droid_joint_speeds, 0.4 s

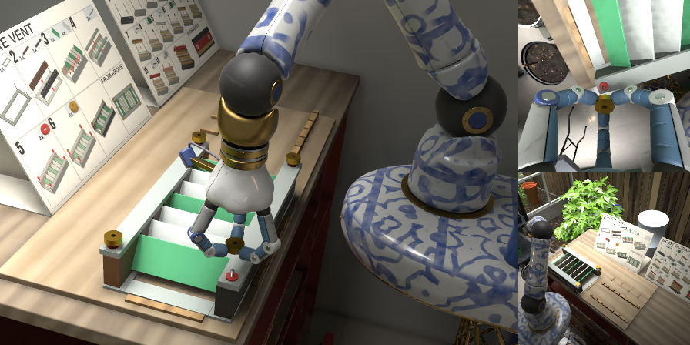R joints -14 34 52 103 -32 58 -143, 339 357 126, 1 0 -100, -76 -65 0, 20, tips 0 -18 131, 16 10 131, -15 8 131. Torso joints 535. Camera 147 1092 707, 19 -84 -51, -96 -28 9

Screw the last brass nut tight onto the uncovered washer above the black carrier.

[-0.04, 0.05, -0.04, 0.01, -0.05, -0.04, 0.02, 0.97, 0.000, 0.000, 0.000, 0.000, 0.000, 0.000, 0.003, 0.001, 0.000, 0.000]
